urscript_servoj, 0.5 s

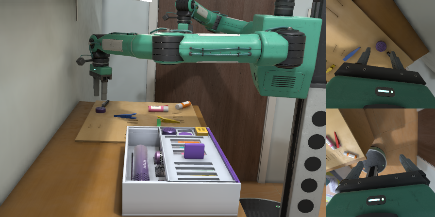R joints 98 57 -77 123 -76 104 -112, 458 -254 242, 1 0 -100, 0 -100 0, 110. L joints 89 17 -93 59 90 -86 83, 753 120 80, 1 1 -100, 66 -75 0, 60. Torso joints 562. Base. Camera 338 1508 448, 11 -95 -28, -99 -12 5
servoj([1.7061, 1.0030, -1.3426, 2.1473, -1.3263, 1.8116, -1.9606]) # right
rq_move(0) # right
servoj([1.5536, 0.3021, -1.6316, 1.0304, 1.5753, -1.5026, 1.4468]) # left
rq_move(116) # left
set_torso([0.562])
set_base([0.000, 0.000, 0.0000])

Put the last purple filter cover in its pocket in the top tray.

servoj([1.4822, 0.2896, -1.6376, 1.0121, 1.5318, -1.4427, 1.4464]) # left
set_base([0.000, 0.000, -0.0003])
